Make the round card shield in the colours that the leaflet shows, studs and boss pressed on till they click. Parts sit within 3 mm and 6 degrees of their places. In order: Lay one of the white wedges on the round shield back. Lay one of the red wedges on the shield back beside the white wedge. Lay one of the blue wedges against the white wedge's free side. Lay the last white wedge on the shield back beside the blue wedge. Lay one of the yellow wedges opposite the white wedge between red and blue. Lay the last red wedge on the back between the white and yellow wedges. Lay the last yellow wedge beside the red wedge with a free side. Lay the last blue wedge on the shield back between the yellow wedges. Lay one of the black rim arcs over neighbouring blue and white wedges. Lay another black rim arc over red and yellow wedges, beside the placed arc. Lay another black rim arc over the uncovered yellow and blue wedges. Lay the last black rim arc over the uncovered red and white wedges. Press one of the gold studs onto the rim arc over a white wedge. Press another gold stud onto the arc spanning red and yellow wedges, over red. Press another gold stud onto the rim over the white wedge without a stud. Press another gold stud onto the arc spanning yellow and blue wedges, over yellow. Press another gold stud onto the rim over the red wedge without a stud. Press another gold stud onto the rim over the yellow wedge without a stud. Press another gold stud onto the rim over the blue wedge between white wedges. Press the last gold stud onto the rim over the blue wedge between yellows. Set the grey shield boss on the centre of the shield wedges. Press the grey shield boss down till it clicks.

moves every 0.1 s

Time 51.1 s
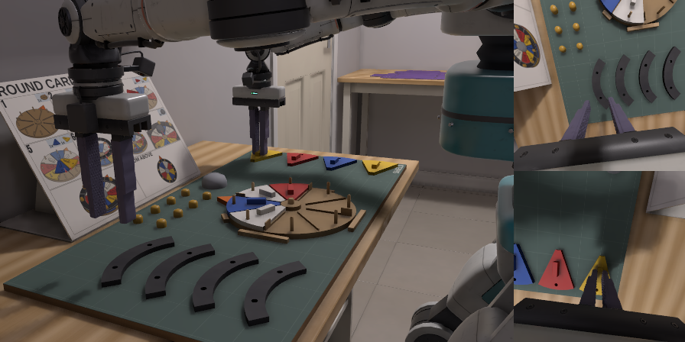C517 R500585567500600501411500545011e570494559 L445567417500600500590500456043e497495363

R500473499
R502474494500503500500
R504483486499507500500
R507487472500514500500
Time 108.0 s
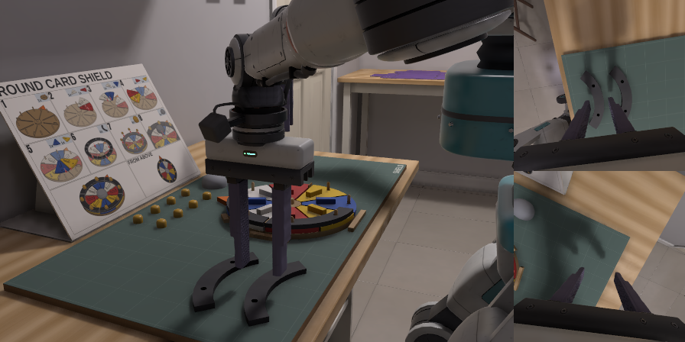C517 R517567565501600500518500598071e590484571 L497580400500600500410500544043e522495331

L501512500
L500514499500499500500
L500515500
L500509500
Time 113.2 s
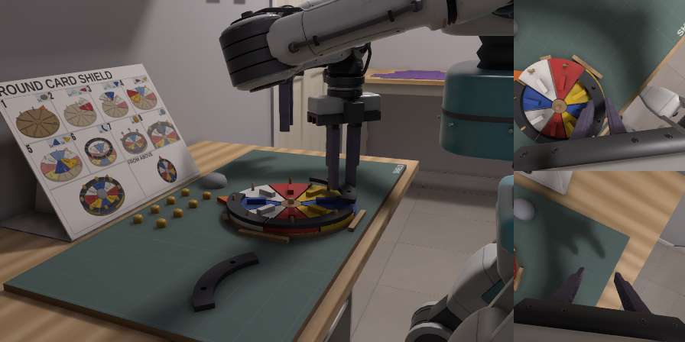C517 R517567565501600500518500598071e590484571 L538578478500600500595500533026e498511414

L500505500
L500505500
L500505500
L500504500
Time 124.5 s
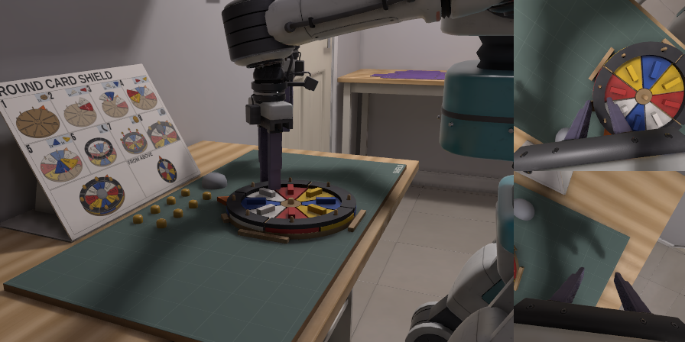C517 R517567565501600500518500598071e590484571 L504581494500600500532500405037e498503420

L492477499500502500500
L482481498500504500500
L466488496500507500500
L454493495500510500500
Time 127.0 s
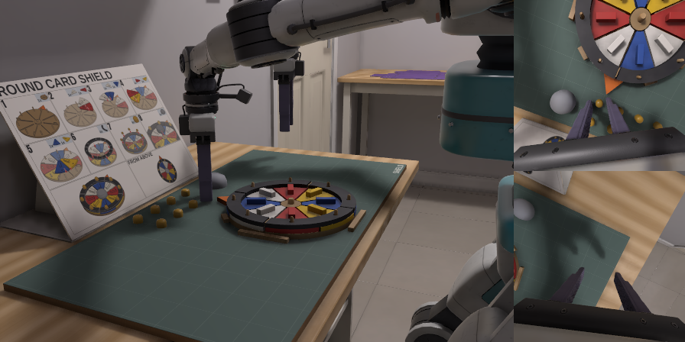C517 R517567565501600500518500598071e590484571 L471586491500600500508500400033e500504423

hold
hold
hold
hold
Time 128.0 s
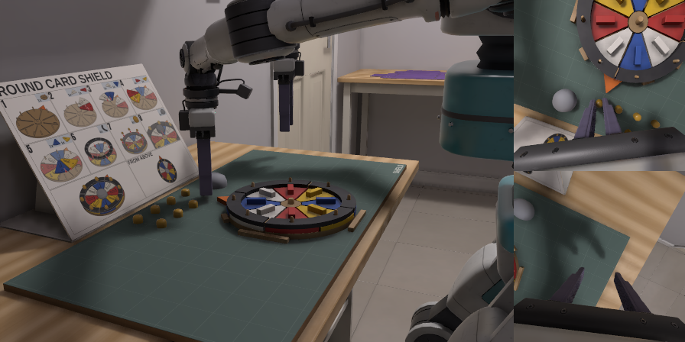C517 R517567565501600500518500598071e590484571 L471583491500600500508500400016e499503422

L501481500
L501483500
L505487500500501499500
L519485499500506500500
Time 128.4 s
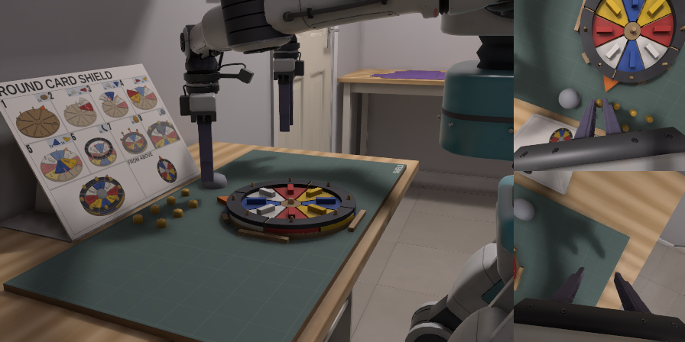C517 R517567565501600500518500598071e590484571 L473576491500600500507500400016e498499421

L533483498500511500500
L539489497500512500500
L538497497499512499500
L532504498499510499500
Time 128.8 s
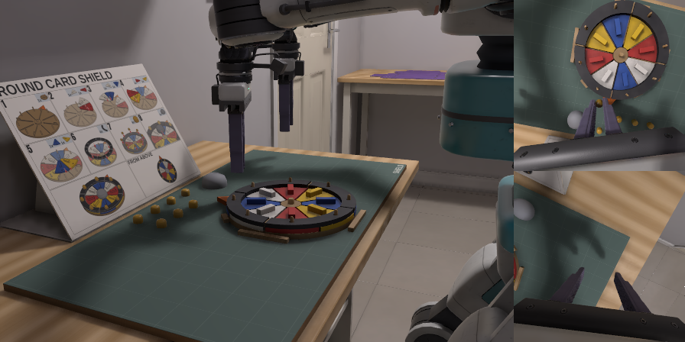C517 R517567565501600500518500598071e590484571 L489572489499600500488500401016e495497415

L523508499500508499500
L514509499500505499500
L507508499
L503505500
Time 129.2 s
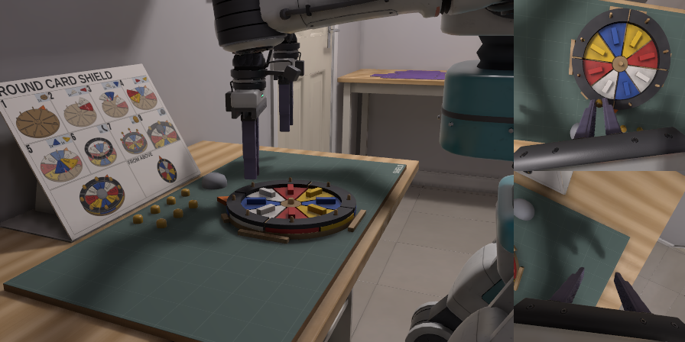C517 R517567565501600500518500598071e590484571 L495576489500600500483500401016e495499414

hold
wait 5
L500501500
L500502501500501501500
L499504501
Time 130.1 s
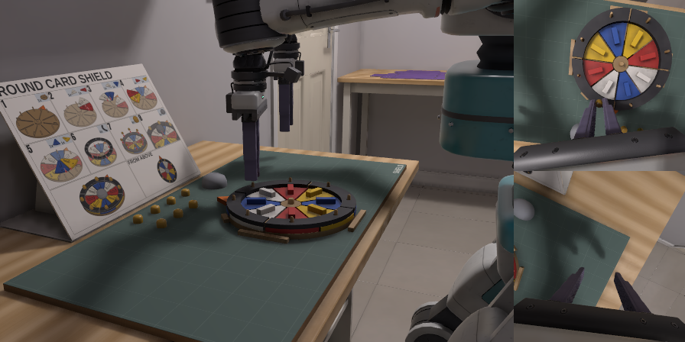C517 R517567565501600500518500598071e590484571 L495576489500600500482500402016e496499415

L500504500500500500500
L500505499
L500505499
L499505500
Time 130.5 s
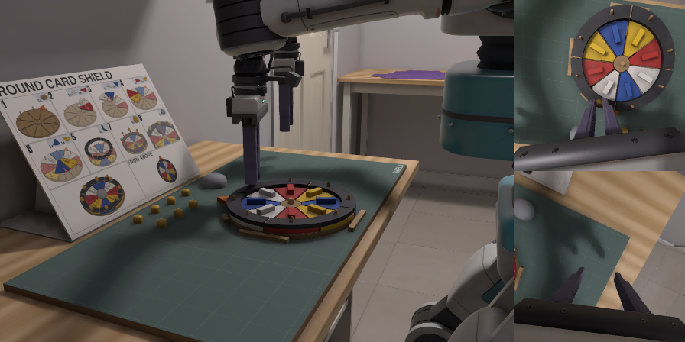C517 R517567565501600500518500598071e590484571 L495578489500600500482500402016e496500415

L499505500
L500504500
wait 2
L500503500
L500505500
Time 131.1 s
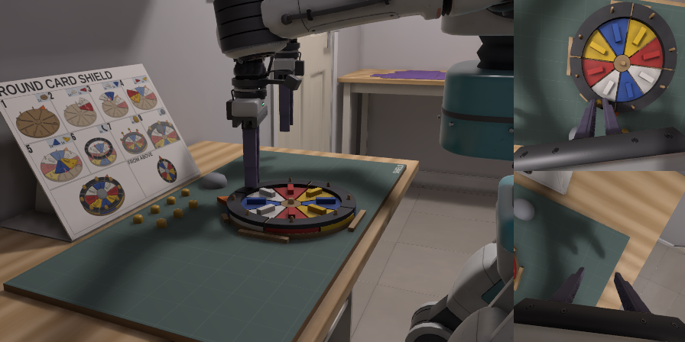C517 R517567565500600500518500598071e590484571 L495580489500600500482500402016e496501415

L500508500
L500510500
L500511500
L499512500
R499501501
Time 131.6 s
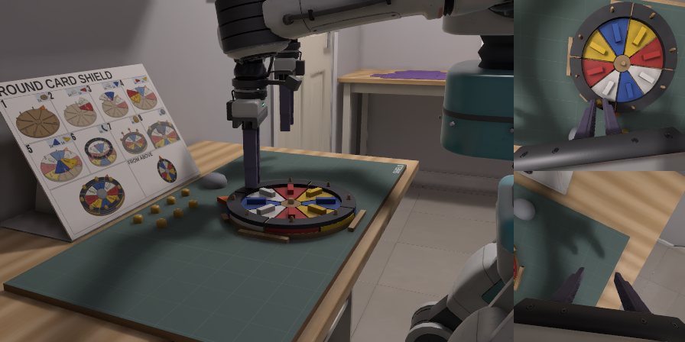C517 R517567565500600500518500598071e590484571 L495580489500600500482500402016e496501415

hold
hold
L499501501
hold
hold
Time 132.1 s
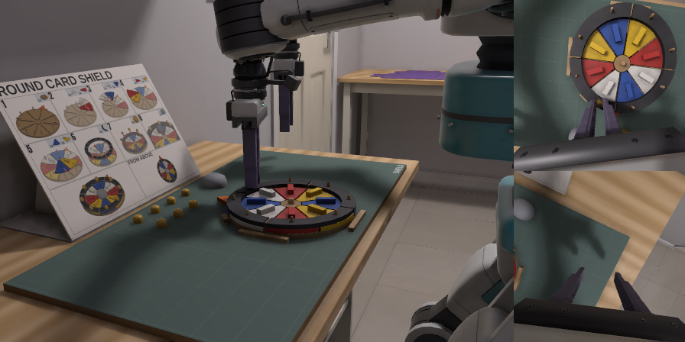C517 R517567565501600500518500598071e590484571 L495580489500600499482499402016e496501415

hold
L500500500500500500500
hold
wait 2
L500500500500500500511
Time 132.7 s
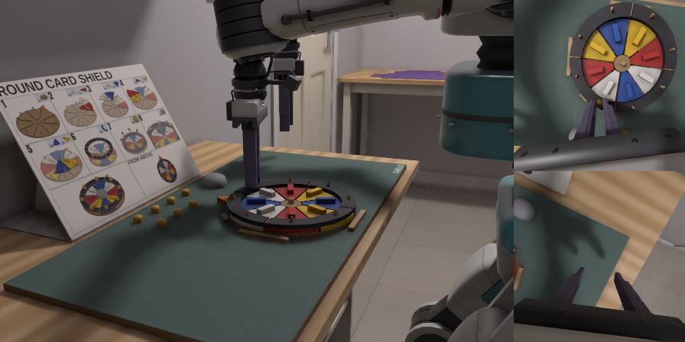C517 R517567565501600500518500598071e590484571 L495580489500600500482500402016e496501415

hold
hold
hold
hold
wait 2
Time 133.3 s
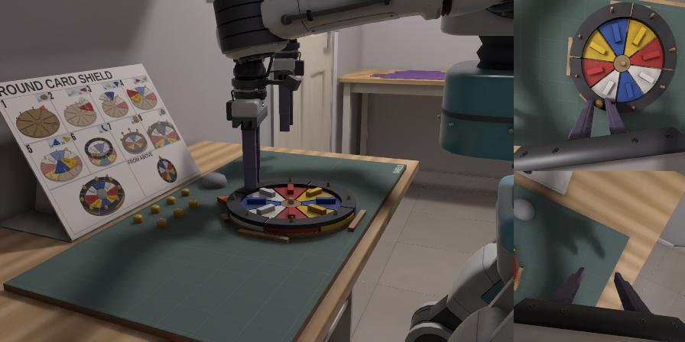C517 R517567565501600500518500598071e590484571 L495580489500600500482500402027e496501415

L500498500500500500506
L500490500
L499483500
L495482499500499500500
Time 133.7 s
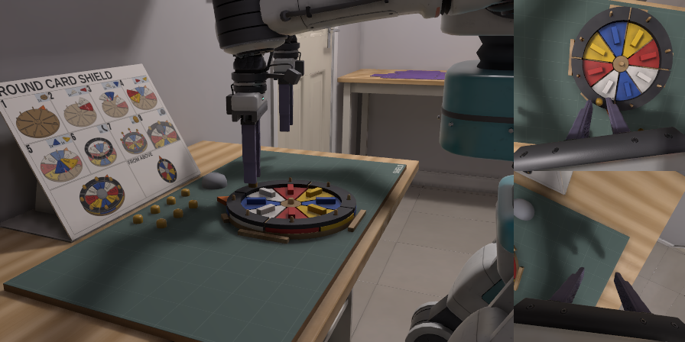C517 R517567565501600500518500598071e590484571 L495577489500600500482500402033e495499415

L488485496500497500500
L473490490500493500500
L458495485500489500500
L453502484500488500500
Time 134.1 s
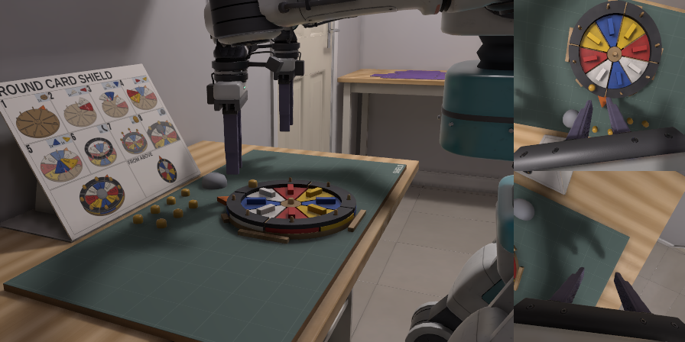C517 R517567565500600500518500598071e590484571 L486571486500600500490500401033e494496411

L457508485500488500500
L465512488500491500500
L474513491500493501500
L485512495
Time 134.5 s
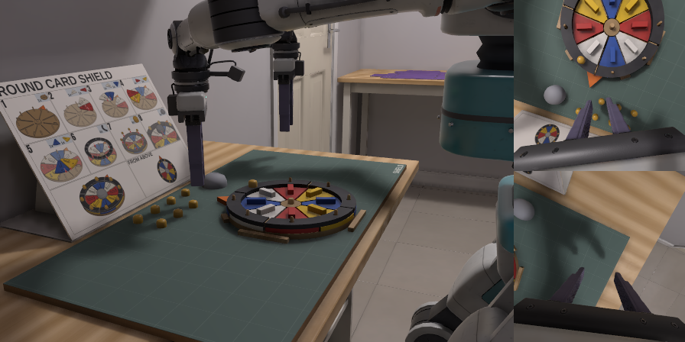C517 R517567565501600500518500598071e590484571 L467576480501600500507500400033e494498411

L493510498500498501500
L498506499
hold
hold
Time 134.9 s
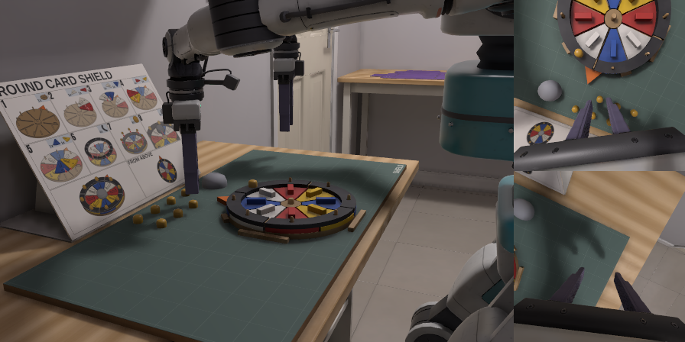C517 R517567565501600500518500598071e590484571 L466578479500600500509500400033e495500411

hold
hold
L499508500501501500500
L499516499
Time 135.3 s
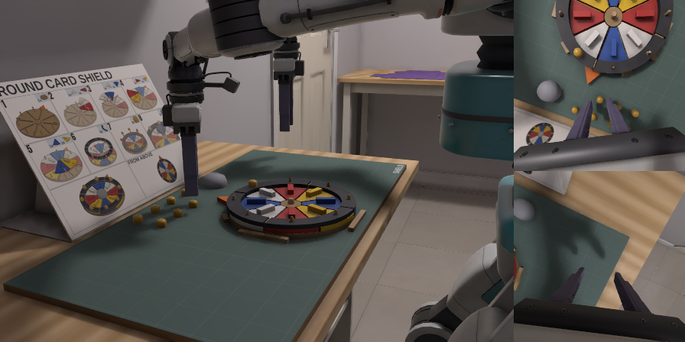C517 R517567565500600500518500598071e590484571 L465581479500600501508501400033e495500411

L500516499
L501512500
L501508500
L500507500
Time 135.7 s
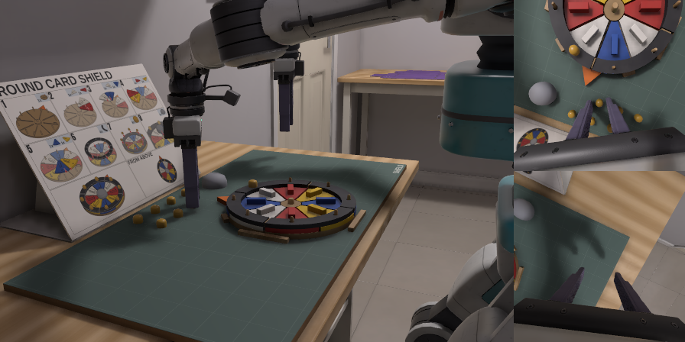C517 R517567565501600500518500598071e590484571 L465586479500600501508501400033e495503411

hold
hold
L500500500
L500500500500500500467
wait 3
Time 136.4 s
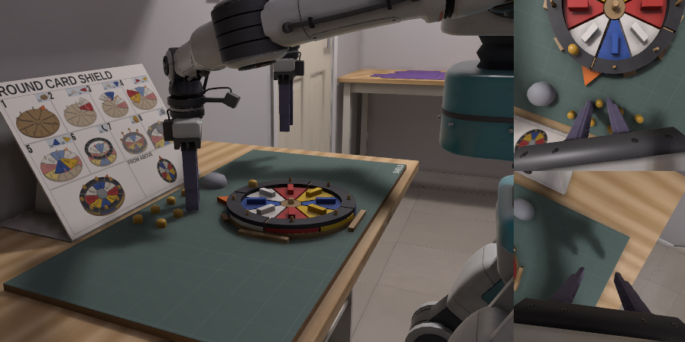C517 R517567565501600500518500598071e590484571 L465586479500600500508500400027e496504412

hold
hold
hold
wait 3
L500486500
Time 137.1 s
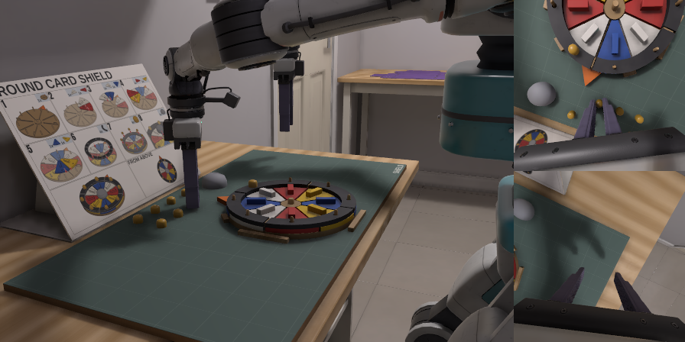C517 R517567565501600500518500598071e590484571 L465586479500600500508500400016e496504412

L501472499500499500500
L505472496500497500500
L512479490500494500500
L524483481500488499500
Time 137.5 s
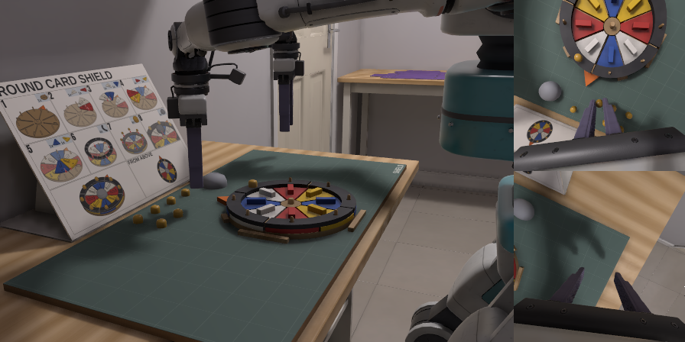C517 R517567565501600500518500598071e590484571 L469574476499600501515501401016e493498406

L536486471500483499500
L542490466500480499500
L544494466500479499500
L544497466499478499500
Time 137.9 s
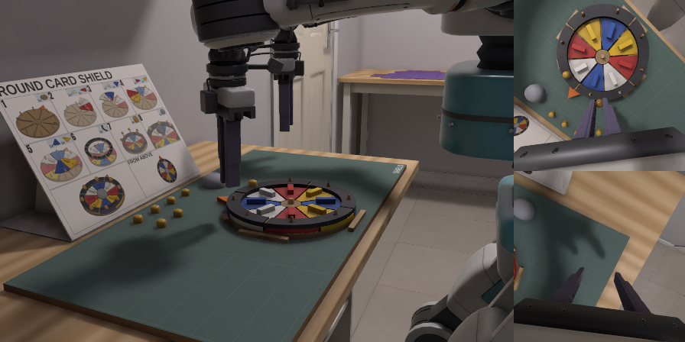C517 R517567565501600500518500598071e590484571 L487570461499600502544502410016e492496388

L544500466499478499500
L543503467500479498500
L540506469500481498500
L533508474499484499500
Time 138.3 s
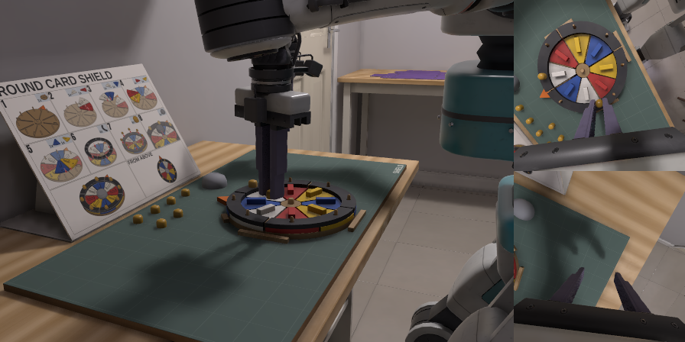C517 R517567565501600500518500598071e590484571 L504572447499600501569502427016e494498373

L525509480499487499500
L516510487500492499500
L509509493500496500500
L504505497
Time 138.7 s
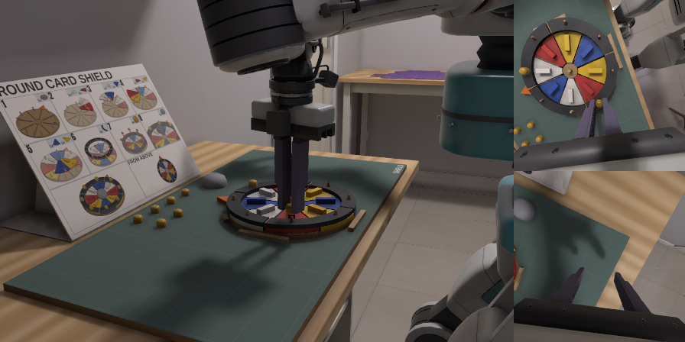C517 R517567565501600500518500598071e590484571 L511576442499600501576501435016e496500368

hold
hold
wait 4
L500501501
L500503501
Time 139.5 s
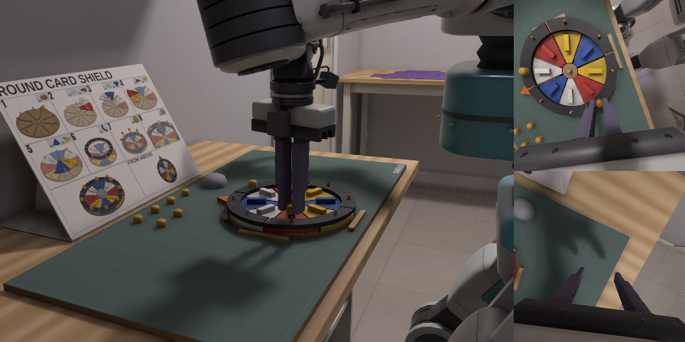C517 R517567565501600500518500598071e590484571 L511576442499600501576501435016e496501368

L500504500
L500504500
L500505500
L500505500
